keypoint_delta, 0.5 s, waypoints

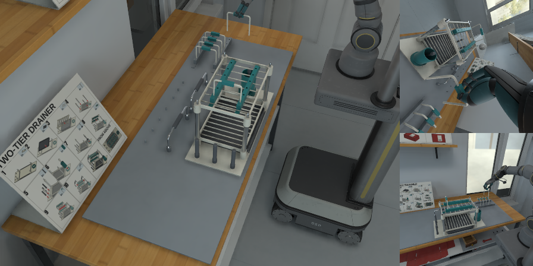R 148 848 1382, -36 92 15, -37 0 -93, 8, tips 13 29 104, 20 49 105, 5 49 105. Base. Camera 1141, 0 74 67, 100 0 0

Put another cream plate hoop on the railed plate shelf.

R510453360495500492501500506t500506498i500497499m500497499 B500501500
